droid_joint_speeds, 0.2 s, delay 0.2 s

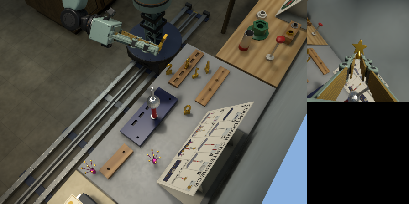R joints 75 49 98 85 83 -5, 569 -692 352, 95 27 -15, 30 -73 61, 17. Torso joints 156. Base. Camera 980 -1179 1077, -32 36 -87, 79 61 -4

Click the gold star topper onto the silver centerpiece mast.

[-0.07, 0.31, -0.21, 0.56, 0.23, 0.80, 1.00, 0.000, 0.000, 0.000, 0.00]
